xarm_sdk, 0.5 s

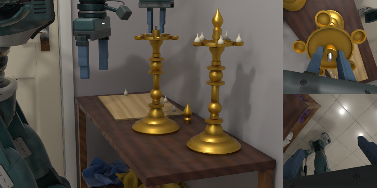R 301 -389 1020, 1 0 -100, -33 -94 -1, 110. L 494 100 1071, 0 0 -100, -90 44 0, 29. Base. Camera 341 -1462 1199, 6 97 -22, 100 -7 0
right.set_servo_cartesian([300.6, -389.0, 1020.1, -179.7, -0.2, -19.3])
right.set_gripper_position(850)
left.set_servo_cartesian([493.6, 100.2, 1071.0, -180.0, 0.1, -116.3])
left.set_gripper_position(223)
base.move(0.0, 0.0, 0.0)

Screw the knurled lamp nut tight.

right.set_servo_cartesian([300.6, -388.9, 1020.0, -179.7, -0.2, -19.3])
left.set_servo_cartesian([493.5, 100.3, 1071.0, -180.0, 0.1, -116.7])
left.set_gripper_position(146)
base.move(-0.1, 0.1, 0.0)
